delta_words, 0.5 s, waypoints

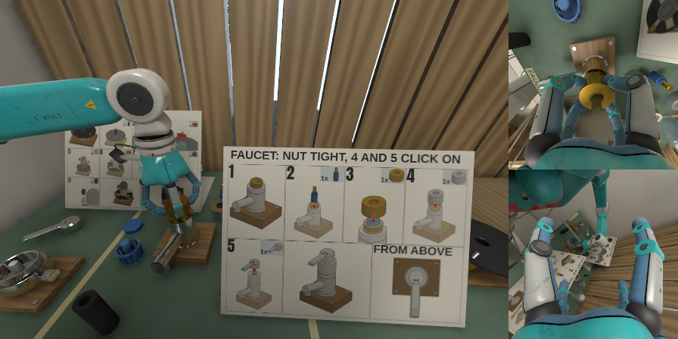R 179 -164 108, -90 43 7, -1 -18 98, 126, tips 0 -73 123, 72 0 123, 0 72 123, -72 0 123. L -164 259 280, 0 100 0, -57 0 82, 38, tips 0 28 122, 22 0 122, 0 -24 122, -31 0 122. Base. Camera 396, 0 52 85, 100 0 0

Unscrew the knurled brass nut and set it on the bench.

R right 1 away 1 L right 3 up 2 away 4 ccw 51 close 15t500469481i459499466m499542466r546499467
